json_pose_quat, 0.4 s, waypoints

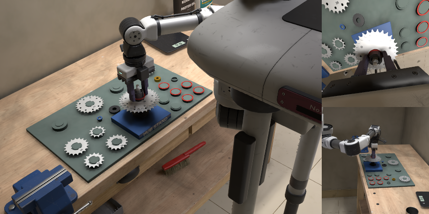R 622 0 122, 0 1 -100, -9 -100 -1, 41. Base. Camera -149 628 840, 57 -54 -62, -71 -70 -6
{"arm": {"position": [0.622, 0.000, 0.122], "rotation": [0.005, -0.999, 0.043, 0.000], "gripper": 0.041}, "base": [0.000, 0.000, 0.000]}

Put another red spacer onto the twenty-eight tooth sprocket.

{"arm": {"position": [0.622, 0.000, 0.118], "rotation": [0.006, -0.999, 0.043, -0.001], "gripper": 0.056}}
